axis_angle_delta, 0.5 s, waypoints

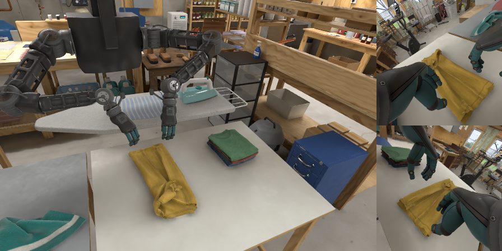R 439 -19 112, -7 12 -99, 92 38 -2, 37, tips 15 21 124, 21 73 125, 4 73 125, -13 73 122. L 481 123 128, -14 -11 -98, -97 24 11, 36, tips 15 -21 124, 21 -72 125, 4 -73 125, -13 -73 122. Base. Camera 1238 -170 740, -72 40 -57, 45 89 5

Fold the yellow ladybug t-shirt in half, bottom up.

right position: -0.3 1.1 -3.5; rotation: 0.25 0.18 -0.95 7.2; gripper: 3.7; thumb: 0.0 0.0 0.0; index: 0.0 0.0 0.0; middle: 0.0 0.0 0.0; ring: 0.0 0.0 0.0
left position: -4.6 -1.6 -4.9; rotation: -0.42 -0.60 0.68 6.2; gripper: 3.7; thumb: 0.0 0.0 0.0; index: 0.0 0.0 0.0; middle: 0.0 0.0 0.0; ring: 0.0 0.0 0.0
base: 0.0 0.0 0.0
